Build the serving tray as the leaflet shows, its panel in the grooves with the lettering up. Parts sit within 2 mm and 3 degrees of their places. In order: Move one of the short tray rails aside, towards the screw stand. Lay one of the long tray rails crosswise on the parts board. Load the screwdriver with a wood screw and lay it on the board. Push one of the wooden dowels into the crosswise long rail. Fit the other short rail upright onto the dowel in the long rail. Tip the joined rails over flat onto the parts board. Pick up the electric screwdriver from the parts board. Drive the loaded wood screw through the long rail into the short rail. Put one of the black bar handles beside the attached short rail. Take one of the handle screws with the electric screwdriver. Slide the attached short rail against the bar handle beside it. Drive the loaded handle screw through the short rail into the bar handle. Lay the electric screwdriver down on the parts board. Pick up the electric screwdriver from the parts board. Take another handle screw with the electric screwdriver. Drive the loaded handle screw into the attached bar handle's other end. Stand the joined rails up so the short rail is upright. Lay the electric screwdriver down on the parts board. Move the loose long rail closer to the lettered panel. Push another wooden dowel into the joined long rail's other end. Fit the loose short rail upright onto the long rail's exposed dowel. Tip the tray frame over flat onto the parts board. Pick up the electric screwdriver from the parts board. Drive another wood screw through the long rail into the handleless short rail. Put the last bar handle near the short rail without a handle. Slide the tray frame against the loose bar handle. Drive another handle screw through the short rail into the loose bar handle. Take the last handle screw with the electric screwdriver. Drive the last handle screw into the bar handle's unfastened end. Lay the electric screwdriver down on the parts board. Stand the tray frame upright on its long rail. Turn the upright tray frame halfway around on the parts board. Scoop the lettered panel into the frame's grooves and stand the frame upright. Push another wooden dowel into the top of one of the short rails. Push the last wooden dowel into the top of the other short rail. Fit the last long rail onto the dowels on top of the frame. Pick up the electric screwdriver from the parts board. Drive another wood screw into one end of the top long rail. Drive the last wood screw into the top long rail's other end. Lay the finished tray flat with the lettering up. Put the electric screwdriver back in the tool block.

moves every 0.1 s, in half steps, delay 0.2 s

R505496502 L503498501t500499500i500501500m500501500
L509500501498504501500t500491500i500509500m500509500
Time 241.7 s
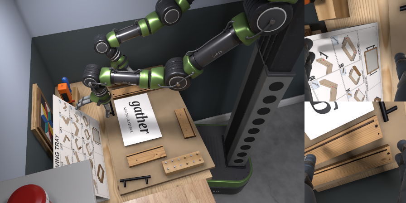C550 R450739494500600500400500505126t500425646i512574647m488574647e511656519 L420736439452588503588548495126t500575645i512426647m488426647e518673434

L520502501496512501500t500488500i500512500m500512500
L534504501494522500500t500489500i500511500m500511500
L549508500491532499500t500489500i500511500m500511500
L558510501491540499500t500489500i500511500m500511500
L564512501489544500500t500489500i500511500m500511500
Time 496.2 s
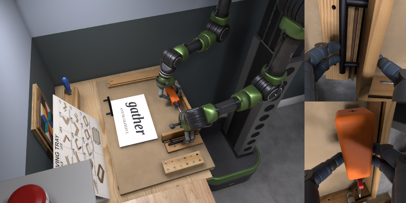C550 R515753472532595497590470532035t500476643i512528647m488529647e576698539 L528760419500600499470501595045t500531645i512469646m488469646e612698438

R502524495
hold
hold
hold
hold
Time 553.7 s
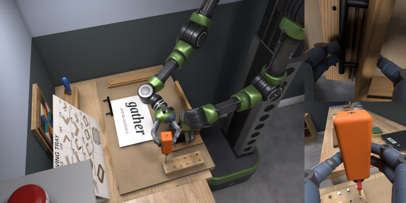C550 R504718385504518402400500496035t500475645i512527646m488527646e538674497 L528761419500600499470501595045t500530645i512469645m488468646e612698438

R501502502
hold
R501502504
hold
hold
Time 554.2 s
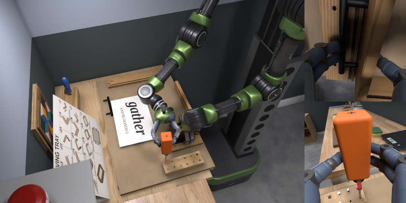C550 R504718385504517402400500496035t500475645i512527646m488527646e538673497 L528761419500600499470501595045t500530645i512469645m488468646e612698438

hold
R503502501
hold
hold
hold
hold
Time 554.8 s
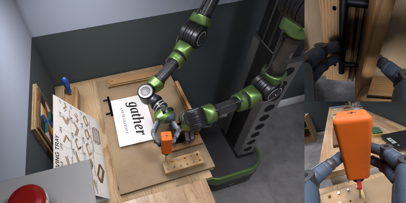C550 R504718385504517402400499496035t500475645i512527646m488527646e538673497 L528761419500600499470501595045t500530645i512469645m488468646e612698438

hold
hold
hold
hold
hold
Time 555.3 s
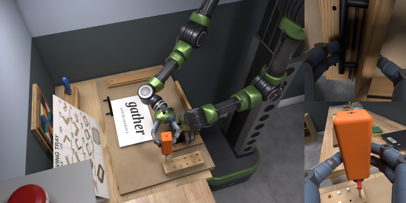C550 R504719385504517402400500496035t500475645i512527646m488527646e538673497 L528761419500600499470501595045t500530645i512469645m488468646e612698438

R501486502
R501470502
R501452502
R501442502
R501442504
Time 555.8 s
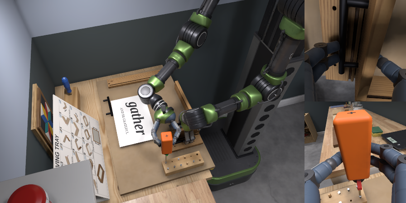C550 R504717385504518402400500496035t500475645i512527646m488527646e539675499 L528761419500600499470501595045t500530645i512469645m488468646e612698438

R503446503
R503462501
R503478501
hold
R501496502
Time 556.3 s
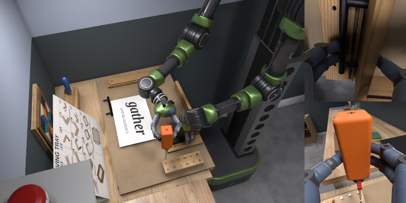C550 R504707385504518402400500496035t500475645i512527646m488527646e542678501 L528761419500600499470501595045t500530645i512469645m488468646e612698438

hold
hold
hold
hold
hold
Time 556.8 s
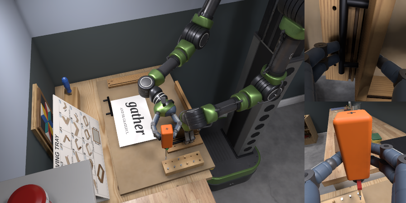C550 R504706385504518402400500496035t500475645i512527646m488527646e542678501 L528761419500600499470501595045t500530645i512469645m488468646e612698438

hold
hold
hold
hold
hold
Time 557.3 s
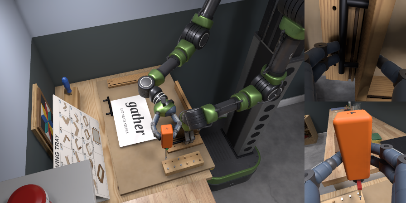C550 R504706385504518402400500496035t500475645i512527646m488527646e542678501 L528761419500600499470501595045t500530645i512469645m488468646e612698438

hold
R497500510498496507500
R494504519496490514500
R489508529495482523500
R486512537496478529500t500534485i500467486m500467486
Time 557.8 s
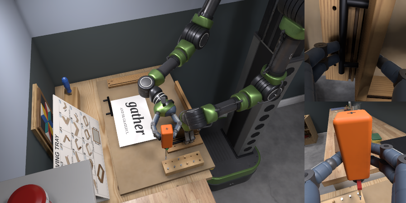C550 R504706385504517402400498495035t500475645i512527646m488527646e541678501 L528761419500600499470501595045t500530645i512469645m488468646e612698438

R483512542496474536500
R481514547494472538500
R483516547494470538500
R481516547496470537500
R483516547496470537500
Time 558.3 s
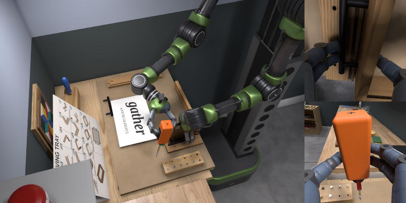C550 R500710394519516403406473478035t500474645i512526646m488527646e535674501 L528761419500600499470501595045t500530645i512469645m488468646e612698438

R483514547497470539500
R485516548497470539500
R485514546499470539500
R485516548499470539500
R485516548498470537500t500536484
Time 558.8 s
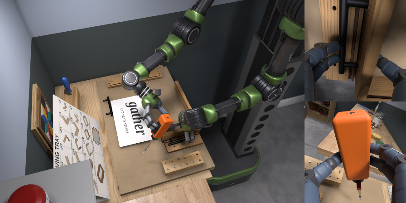C550 R497713402533520408422450462035t500474645i512526646m488526646e529670501 L528761419500600499470501595045t500530645i512469645m488468646e612698438

R487516547498470537500
R487516547500470536500
R489516546501468538500
R491516546501468538500
R493518547500466536500
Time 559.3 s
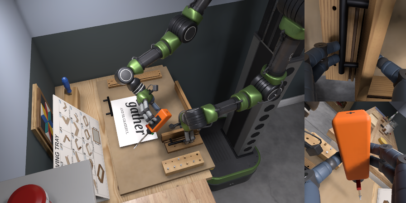C550 R494718413546531417450431447035t500474645i512526646m488526646e526668502 L528761419500600499470501595045t500530645i512469645m488468646e612698438

R493518547502466535500 Lt500473492
R496518548502466535500
R496518548502466535500
R498518547501466533500 Lt500473491
R498518547501466533500
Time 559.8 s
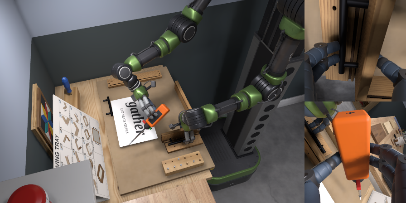C550 R493722423556544430484423438035t500474645i512526646m488526646e527669503 L528761419500600499470501595045t500530645i512469645m488468646e612698438

R500520547501464532500
R502520546503464531500
R502518546503462531500
R504520547503462531500
R504520547501462532500
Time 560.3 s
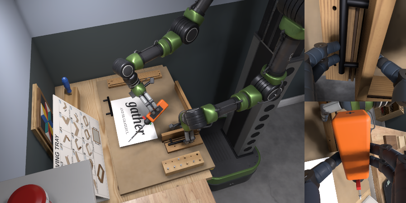C550 R492726432560557443514423438035t500474645i512526646m488526646e530673505 L528761419500600499470501595045t500530645i512469645m488468646e612698438

R506520547500462530500
R506520547500462530500
R507520549500462530500
R505520549500462530500
R505520549499462528500
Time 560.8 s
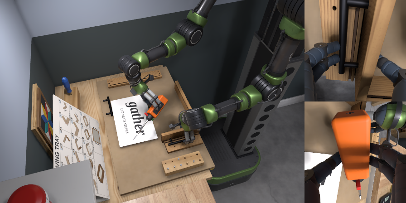C550 R493731442559570460546430446035t500474645i512526646m488526646e537679509 L528761419500600499470501595045t500530645i512469645m488468646e612698438

R504520547497460529500
R504520547497460529500
R504518547498462530500
R504518547498462530500
R502518548496462529500
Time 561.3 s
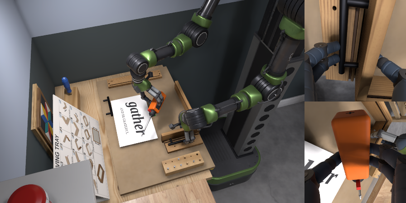C550 R494737453551583476575444465035t500474645i512526646m488526646e545686515 L528761419500600499470501595045t500530645i512469645m488468646e612698438

R502518548496462529500
R500518549496462529500
R500518549496464531500
R500518549494464532500
R500516549494464532500
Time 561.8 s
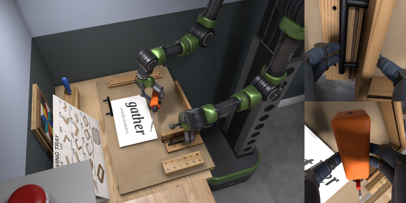C550 R494741462539591485590459487035t500474645i512526646m488526646e555692523 L528761419500600499470501595045t500530645i512469645m488468646e612698438

R499516549494462532500
R499516549494464530500
R498516547494466530500
R498514543493470528500
R499512534495474523500
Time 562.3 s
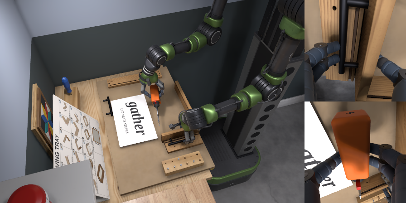C550 R493745473520597490597482515035t500474645i512526646m488526646e567696533 L528761419500600499470501595045t500530645i512469645m488468646e612698438

R499508526495480517500
R499504515497488510500
hold
hold
hold
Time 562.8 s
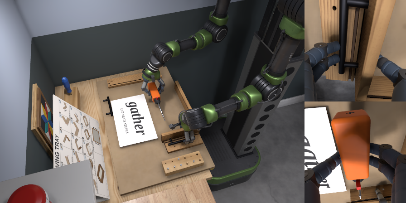C550 R492747478510599489596494529035t500474645i512526646m488526646e573698539 L528761419500600499470501595045t500530645i512469645m488468646e612698438

L503500501t500468488i500529491m500529490
L503502503t500465486i500532490m500532489
Lt500464485i500532489m500533489
Lt500472490i500525493m500525493
Lt500490498i500509499m500509499
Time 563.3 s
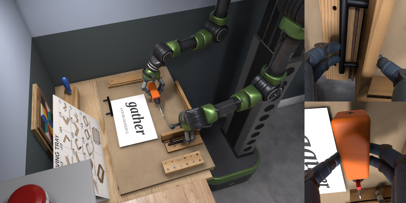C550 R492747478510599489596494529035t500474645i512526646m488526646e574698539 L528760419500600499470501595044t500530645i512469645m488469645e612698438

Lt500501500i500499500m500499500
Rt500537483i500469487m500469487 Lt500502500i500498500m500498500
Lt500503500i500497500m500497500
Lt500504500i500497500m500497500
Lt500508500i500494500m500494500
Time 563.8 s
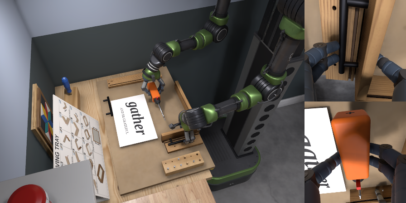C550 R492747478510599489596494529035t500474645i512526646m488526646e574698539 L528761419500600499470501595049t500532645i512466646m488466646e612698438

Li500493501m500493501
Lt500504500i500493501m500493501
Li500494501m500494501
Li500495501
L504502499i500495501m500495501
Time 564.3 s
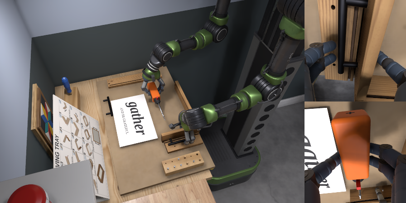C550 R492747478510599489596494529035t500474645i512526646m488526646e574698539 L528761419500600500470500595062t500540645i512461646m488461646e612698438

Lm500495501
hold
Lm500494501
hold
hold
